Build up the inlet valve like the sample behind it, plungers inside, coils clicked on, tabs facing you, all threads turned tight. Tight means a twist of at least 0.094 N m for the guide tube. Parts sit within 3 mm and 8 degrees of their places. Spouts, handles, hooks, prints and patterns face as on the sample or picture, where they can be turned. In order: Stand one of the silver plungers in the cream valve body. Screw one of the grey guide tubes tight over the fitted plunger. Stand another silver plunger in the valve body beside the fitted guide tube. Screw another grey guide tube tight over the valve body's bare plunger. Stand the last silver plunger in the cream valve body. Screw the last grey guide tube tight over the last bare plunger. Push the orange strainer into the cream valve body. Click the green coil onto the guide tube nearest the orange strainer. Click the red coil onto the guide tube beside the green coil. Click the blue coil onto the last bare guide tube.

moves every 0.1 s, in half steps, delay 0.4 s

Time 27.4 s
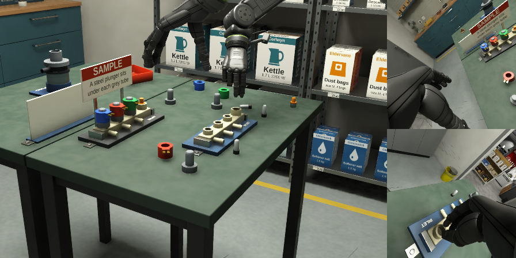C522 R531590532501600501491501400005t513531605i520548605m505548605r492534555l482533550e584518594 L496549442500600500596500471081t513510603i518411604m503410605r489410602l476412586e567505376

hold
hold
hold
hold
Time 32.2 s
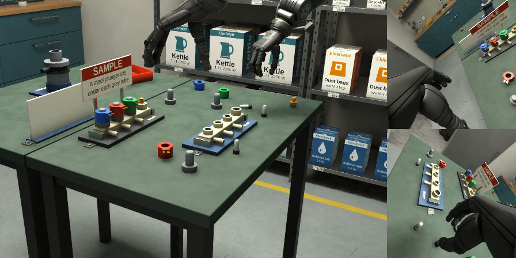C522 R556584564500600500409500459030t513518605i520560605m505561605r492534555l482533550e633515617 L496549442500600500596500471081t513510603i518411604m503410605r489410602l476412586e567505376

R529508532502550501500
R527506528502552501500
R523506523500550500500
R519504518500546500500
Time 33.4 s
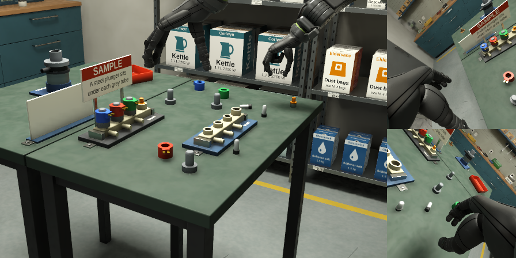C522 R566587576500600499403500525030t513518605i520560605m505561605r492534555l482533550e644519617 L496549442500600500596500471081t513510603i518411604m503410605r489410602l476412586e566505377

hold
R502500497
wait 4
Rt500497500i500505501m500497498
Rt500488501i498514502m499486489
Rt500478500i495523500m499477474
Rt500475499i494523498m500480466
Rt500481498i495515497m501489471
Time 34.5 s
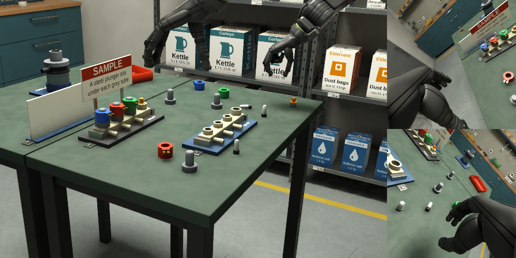C522 R566587576500600500403500525030t513518605i520560605m505561605r492534555l482533550e644519617 L496549442500600500596500471081t513510603i518411604m503410605r489410602l476412586e566505377

Ri497507498
Rm501499494
Rm500500496
R502500501500498500500t500502501i500498501m500501497
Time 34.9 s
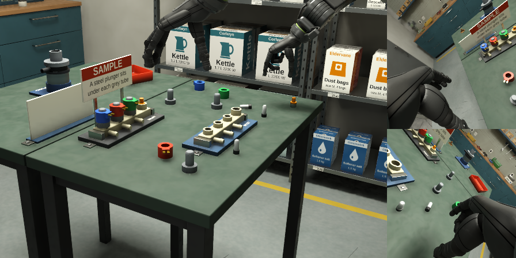C522 R566587576500600500403500525052t513496605i515585605m504537575r492534555l482533550e644519617 L496549442500600500596500471081t513510603i518411604m503410605r489410602l476412586e566505377

R497502501498490499500t500508501i500492501
R491504499497478498500t500513501i500489501
R484506499495466497500i499489501
R481508499495456497500i499488500
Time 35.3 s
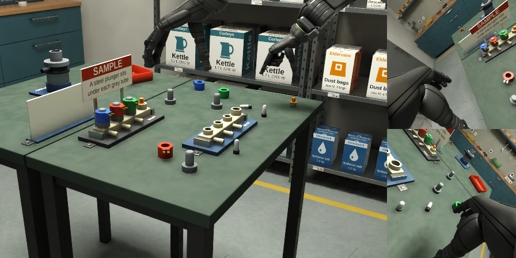C522 R566587576500600500403500525060t513490603i513589604m505536563r492534555l482533550e644519617 L496549442500600500596500471081t513510603i518411604m503410605r489410602l476412586e566505377

R477510499493452496500t500504499i500488500
R474512499493450496500t500503498i500489500e476490503
R470514499492450494500t500508500i500489500
R465516498492448494500t500511500i500495500
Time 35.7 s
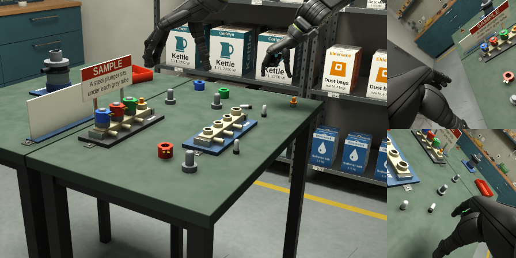C522 R564588575502600498401502510040t513503606i512575606m505537562r492534555l482533550e644519617 L496549442500600500596500471081t513510603i518411604m503410605r489410602l476412586e566505377

R463518497491448496500t500511500i500494500
R462518496492450497500t500510500
R461516497492450497500t500501499i500494499e436498498
R461518497492450497500t500505499i501490498m500500498r500500499l500500499e435506492
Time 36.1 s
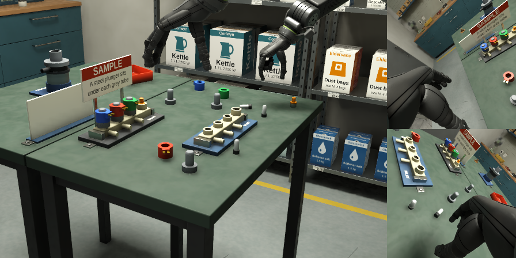C522 R560591575507600495402506482027t513510605i513562606m505537562r492534555l482533550e640518617 L496549442500600500596500471081t513510603i518411604m503410605r489410602l476412586e566505377

R462518496492448497500t500502500i500500499m500499500r500500501l501500500
R462518496491448496500t500505500i500497500m500499500r500501500
R463518494491448496500t500500501i500505501m500500501r500500501l500500501
R463518494492448494500t499500500i500503501
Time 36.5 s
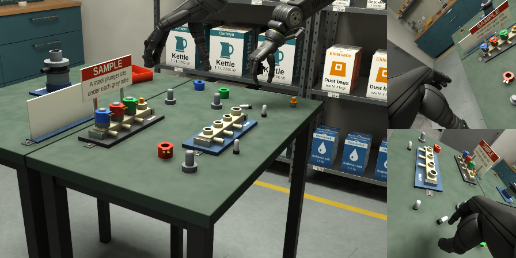C522 R554594575511599493410507456016t513517604i513556605m505537562r492534555l482533550e630517617 L496549442500600500596500471081t513510603i518411604m503410605r489410602l476412586e566505376

R466516494491448496500t500499500
R467516495492448497500
R472516495491450496500
R475516495492450497500
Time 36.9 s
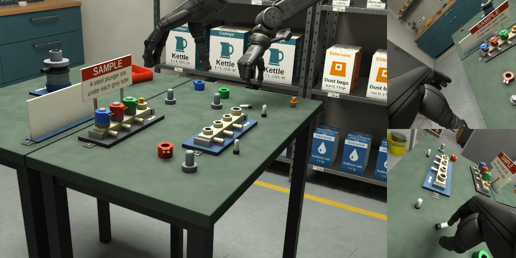C522 R548597574516598493426507433014t513520605i513557605m505536562r492534556l482533550e620520615 L496549442500600500596500471081t513510603i518411604m503410605r489410602l476412586e567505376

R477514494492450494500
R479512495493448496500e428524461
R483512496493448496500e432522458
R488512497493450496500e433518457
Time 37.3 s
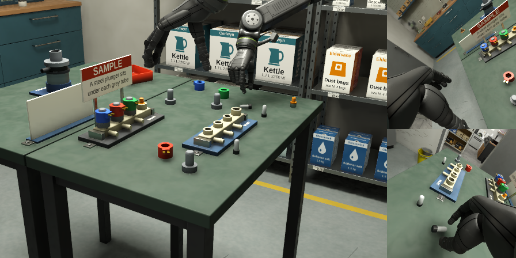C522 R543600574521598493448505415015t513520604i513558605m505536562r492534556l482533550e609525611 L496549442500600500596500471081t513510603i518411604m503410605r489410602l476412586e567505376

R492510497493454496500e437514457
R494508498493460496500
R498506499495472497500
hold
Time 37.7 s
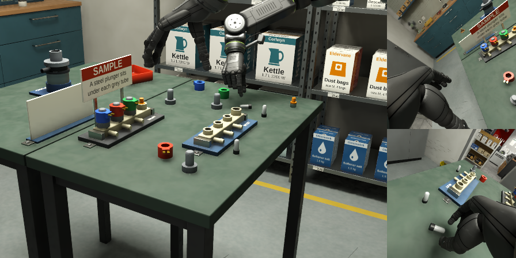C522 R539602573525597496473503404015t513520604i513558605m505536562r492534556l482533550e599529605 L496549442500600500596500471081t513510603i518411604m503410605r489410602l476412586e567505376

R503500499500494500500
hold
hold
hold
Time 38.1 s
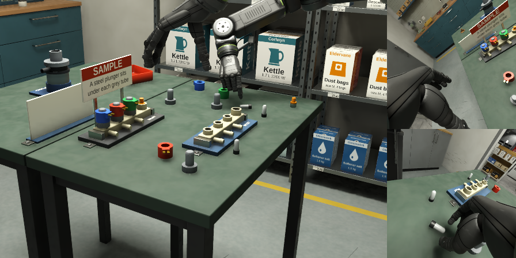C522 R539603573528596497491500400015t513520604i513558605m505536562r492534556l482533550e593531600 L496549442500600500596500471081t513510603i518411604m503410605r489410602l476412586e567505376

R506506494500498500500
R509514487
R512520482500496500500
R513522480500496500500
R512528486
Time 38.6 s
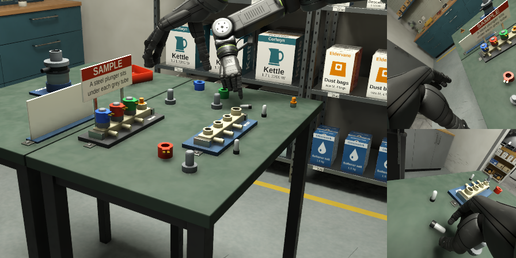C522 R539603573528596498492500400015t513520604i513558605m505536562r492534556l482533550e593531600 L496549442500600500596500471081t513510603i518411604m503410605r489410602l476412586e567505376

R508532491
R505530496
R503522499
R502512501
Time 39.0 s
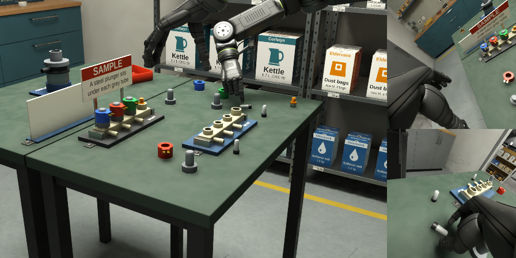C522 R540606570528596499494500400015t513520604i513558605m505536562r492534556l482533550e592532599 L496549442500600500596500471081t513510603i518411604m503410605r489410602l476412586e567505376

hold
hold
hold
Rt499501500i499501500
